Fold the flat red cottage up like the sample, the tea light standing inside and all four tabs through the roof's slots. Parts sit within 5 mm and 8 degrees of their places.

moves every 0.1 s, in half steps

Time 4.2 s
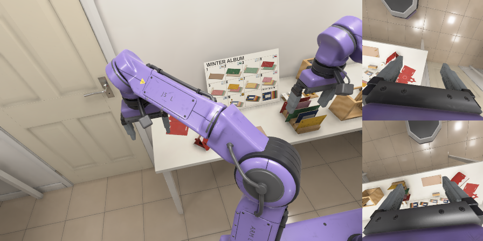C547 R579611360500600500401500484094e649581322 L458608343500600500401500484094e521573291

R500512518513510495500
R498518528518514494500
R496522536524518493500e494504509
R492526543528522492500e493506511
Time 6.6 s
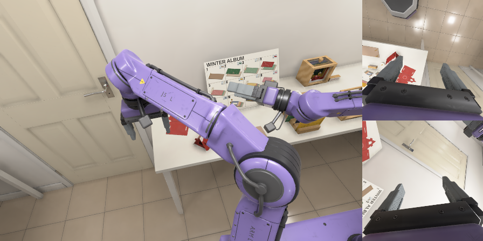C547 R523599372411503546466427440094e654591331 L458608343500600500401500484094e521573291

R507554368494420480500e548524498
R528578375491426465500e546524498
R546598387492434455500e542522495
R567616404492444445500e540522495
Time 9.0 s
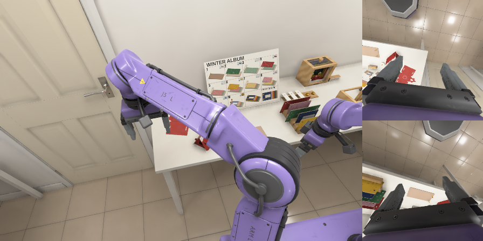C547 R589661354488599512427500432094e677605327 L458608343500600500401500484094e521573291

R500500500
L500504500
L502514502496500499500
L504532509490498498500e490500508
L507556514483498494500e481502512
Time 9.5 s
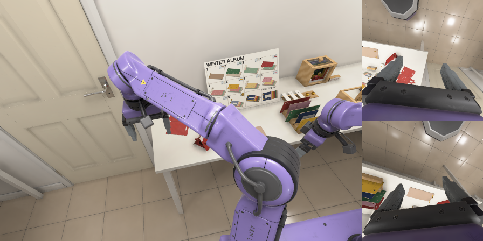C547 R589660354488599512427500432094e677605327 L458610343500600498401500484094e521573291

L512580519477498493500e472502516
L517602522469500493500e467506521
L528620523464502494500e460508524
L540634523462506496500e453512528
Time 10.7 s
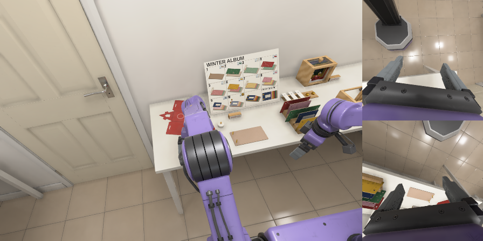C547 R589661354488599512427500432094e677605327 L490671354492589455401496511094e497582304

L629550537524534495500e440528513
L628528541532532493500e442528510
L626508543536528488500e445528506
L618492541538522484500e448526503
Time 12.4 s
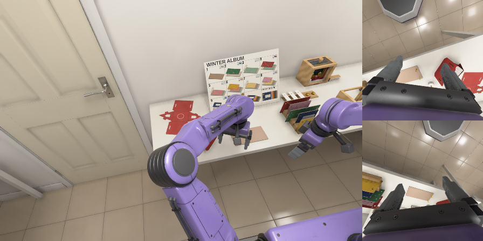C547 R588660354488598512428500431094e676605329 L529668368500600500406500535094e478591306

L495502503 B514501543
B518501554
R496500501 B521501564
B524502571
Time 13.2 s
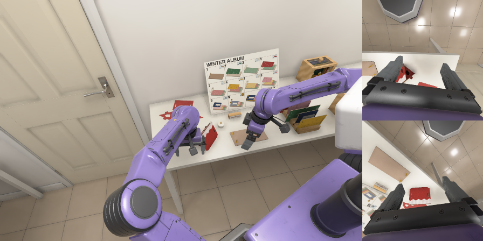C547 R540661370484599506460500408094e635604378 L481668360500600500400500495094e459591283

B524502570
L500498500 B521501562
B517501552
B513501541
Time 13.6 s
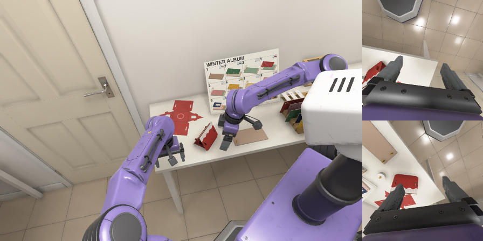C547 R519661370484599504477500403094e609604396 L462668350500600500402500478094e453591271

B509501528
L504498501 B505500514
R504500501 B506500498
B516500482
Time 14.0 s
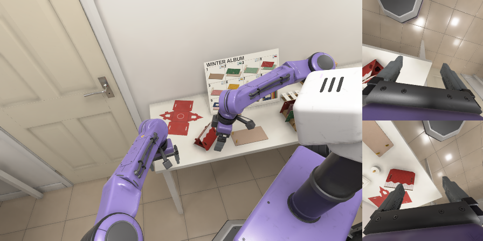C547 R514660370483599503480500402094e601604400 L458668348500600500403500475094e452591268

B530499464
L498506510 B544498448
R495504511 B554497436
B561496429
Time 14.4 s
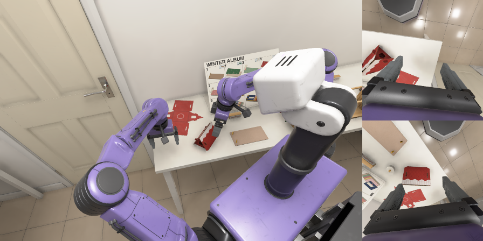C547 R516660388484599506467500405094e606605406 L457668374500600500401500488094e441591294

R503500503 L503500503500502500500 B564496426
B563496428
B557496434
B548497443
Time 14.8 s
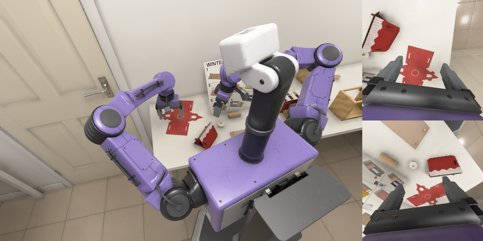C547 R523661415485599508449500414094e615605413 L463668413500600500400500510094e430591339

B537498458
B523499475
L500496492
R497496493 L496496491502498500500
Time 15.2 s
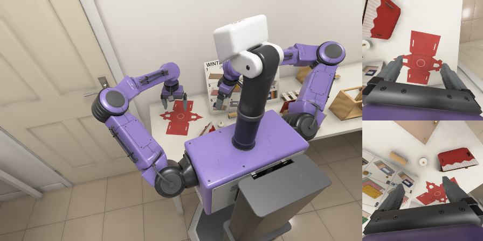C547 R527661426486599509441499419094e619605416 L467668429500600499402500518094e428591358

hold
L498498498
hold
hold
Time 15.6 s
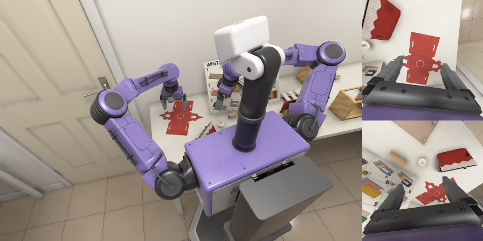C547 R527661425486599510442500419094e618604416 L467668428500600500401500517094e428591357

hold
hold
R498520498500500500468 L498516498500500500468
R498546500 L498538500
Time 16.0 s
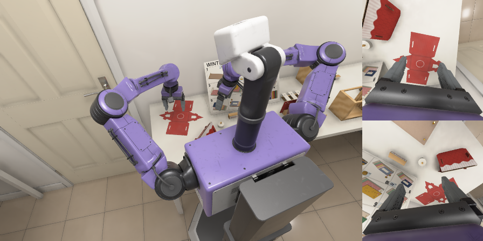C547 R527662425486599510442500419074e618605416 L467669428500600500401500517063e428591357

R498580500 L498570500
R498604500e492536525 L496590499
R497620497e489544530 L497602497e489536528
R497622497e485548531 L497604497e489540530
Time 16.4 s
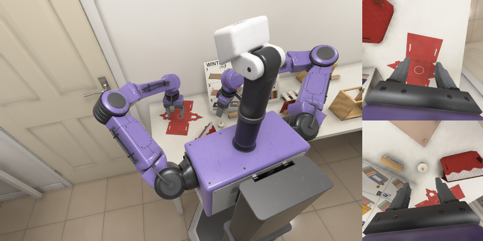C547 R526679425486599510442500419062e617610420 L466683428500600500401500517062e427595361

R497604497e484540527 L498588498
R499582496502500500500e487532520 L498570498
R499548496 L498540498
R501524496 L498520498
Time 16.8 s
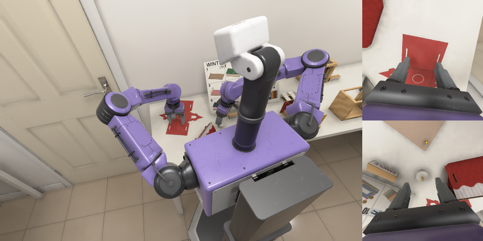C547 R526692425486599510442500419062e614615424 L466694428500600500401500517062e426600364

hold
hold
hold
R500512502 L500512500
R500526500 L500526500
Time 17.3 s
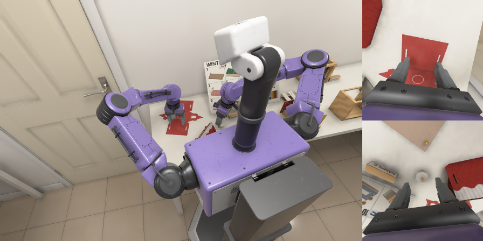C547 R526692424486598510442500419062e614616424 L466695427500600500401500517062e426601365

R500538500 L500540500
R500542500 L500546500
R500540500 L500542500
R500538498 L502534500
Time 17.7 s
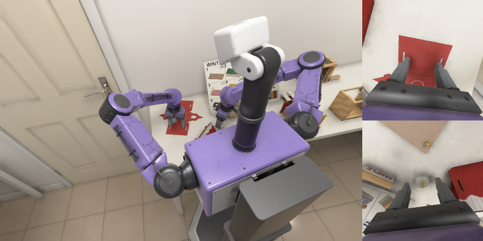C547 R526699425486598510441500419062e613618426 L466702427500600500401500517062e427603367

R500526498 L500520500
hold
hold
hold
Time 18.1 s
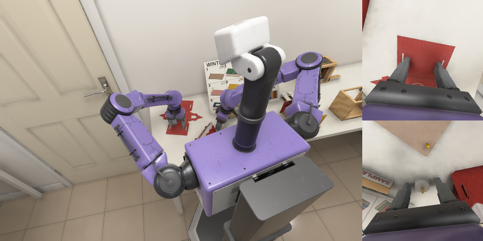C547 R526702424486598510441500419062e612619426 L466704428500600500401500517062e427604368

hold
R500500502500500500469 L493506486500490500500
L486506472500482500500
L481506459500474500500e481484473
L476506452500472500500
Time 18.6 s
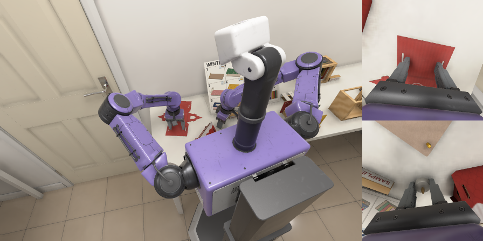C547 R526702425486598510441500419034e612619426 L465704425500600501400500510062e426603366

L476506452500472500500
L476506453498470500500
L478506454498470500500
L476506452498470500500
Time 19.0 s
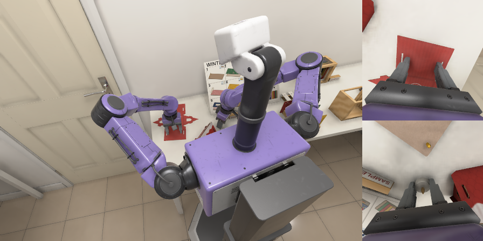C547 R526702425486598510441500419034e612619426 L461704417500600501400500493062e423599361

L476506452498470500500
L476506452498472500500
L478506454500472500500e487486468
Re504508501 L478506454500472500500
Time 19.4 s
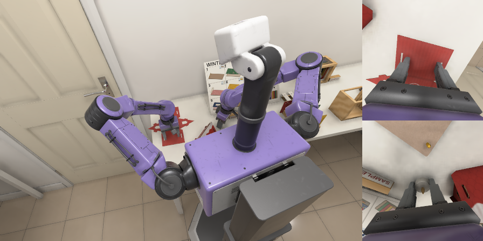C547 R526702425486598510441500419034e612619426 L457704410500600500403500477062e422596355

L478506454500470500500
L477502456498472500500
L482484469
L487462487498496500500
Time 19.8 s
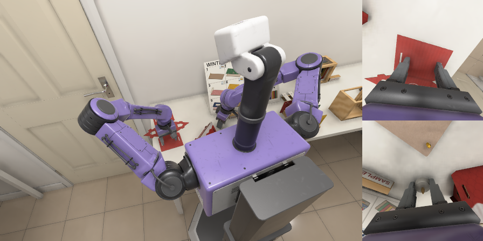C547 R526702425486598510441500419034e612620426 L454704404500600500407500464062e420593350

L486452507500516500500
L481454522500534500500
L472468533500550500500e470524487
R500496500 L466478540500560500500e468534495
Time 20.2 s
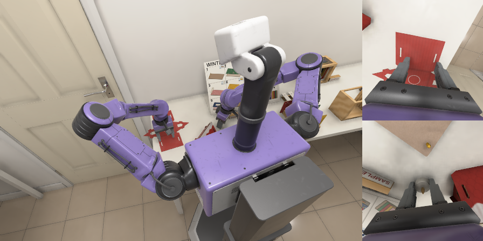C547 R526702425486598510442500419034e612620426 L451696405500600500403500476062e418593345

R498476500 L461484545500566500500e469538501
R498450500 L461486546500570500500e474538506
R498414500 L460484550500570500500e479536512
R490392500 L463484555502572500500e484536517
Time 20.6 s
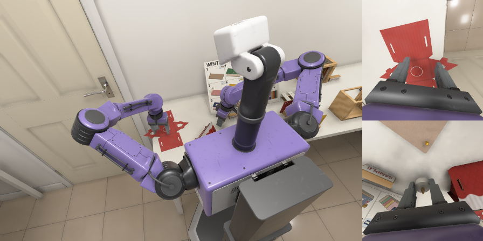C547 R526696424486598511441500419034e614617425 L445694413500600500401500515062e413600346

R461390501 L463486563502572500500e490536526
R426406502 L466486570502574500500e496536534
R391444500500502500500 L467488581500574500500e504536546
R369476501500504500500 L469490593500572500500e511540558
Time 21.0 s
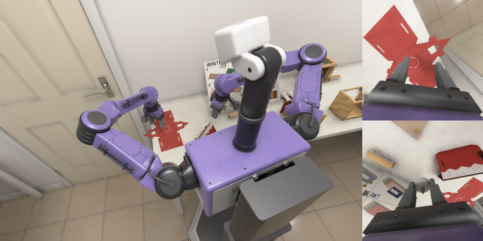C547 R519681425486598511441501419034e606608424 L440691422500600500413500550062e412605351

R358502501 L474492607502572500500
R354512502500504502500 L479492620502572500500
R354514502e355508506 L483494631502572502500
R354514502500504502500e359518499 L484494634502570502500
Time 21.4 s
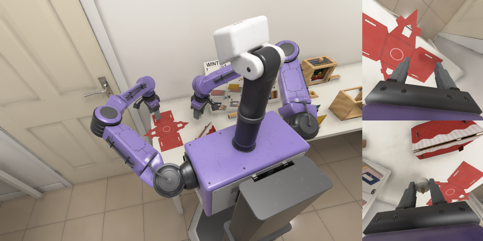C547 R493680425487599511439501420034e581605427 L435690443501600499445501583062e417613364

R354514502e361528491 L488496616502560500500
R354516502502504502500e363532479 L491496592502546500500
R354516500502504502500e365540470 L495498556502528500500
R357520498e370548460
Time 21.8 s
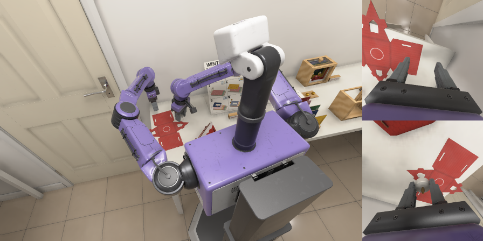C547 R469682425488599510438500422034e558610424 L433689460501600499471501596062e427622377

R370538501502504502500e380560459
R393560502
R432574503 L502500500502500500500
R467574503 L502500500
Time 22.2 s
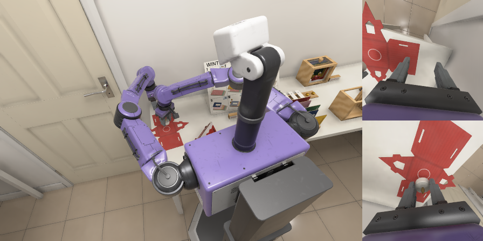C547 R451689425488599510437500423034e539620418 L433689461500600500473500596062e428622378

R489552502
hold
hold
hold
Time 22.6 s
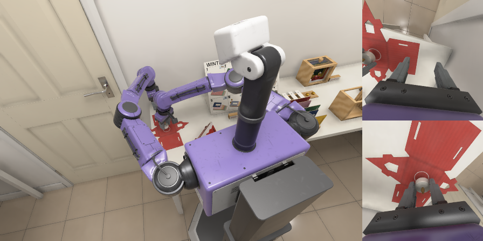C547 R449697425487599511436500423034e538623417 L433689461500600500473500596062e428622377

hold
hold
R502508502 L500500500500500500460
R502514500 L500500500500500500460
R502520500 L500500500500500500460
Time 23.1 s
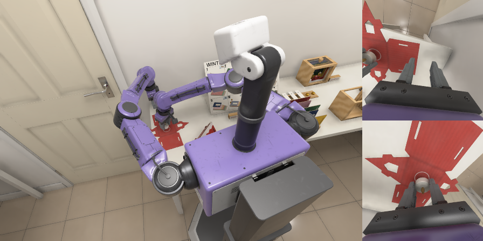C547 R449698425487599511436500423034e538624417 L433689461500600500473500596024e428622377

R502520500 L500500500500500500476
R504522501
R504520501
R502514500
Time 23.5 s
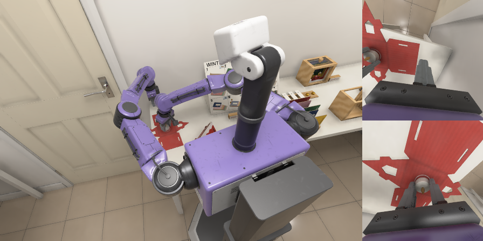C547 R449701425487599511436500423034e537625417 L433689461500600500473500596000e428622377

hold
hold
hold
R500500500500500500522 L500508500
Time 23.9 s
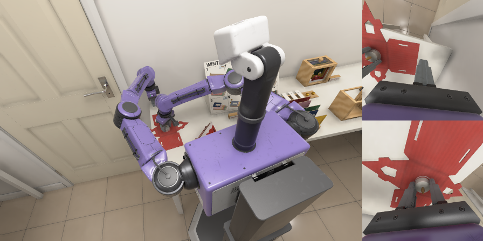C547 R449702426487599511436500423034e537625417 L433689461500600500473500596000e428622377

R500500500502500502500 L500518500
R504500499508500510500e516490512 L500534500
R507500497514500518500 L502542498502500500500
R510500494521500525500 L502548498
